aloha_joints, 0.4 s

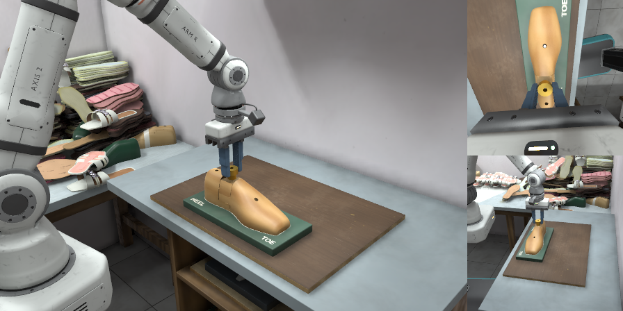R joints 21 18 116 0 46 -104, 484 -161 128, 0 0 -100, -99 13 0, 29. Torso joints 494. Camera -254 -734 568, 73 56 -40, 60 -80 -4
[0.364, 0.319, 2.021, 0.004, 0.804, -1.812, 0.26, 0.494]

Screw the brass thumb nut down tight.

[0.364, 0.318, 2.023, 0.004, 0.800, -0.845, 0.00, 0.494]
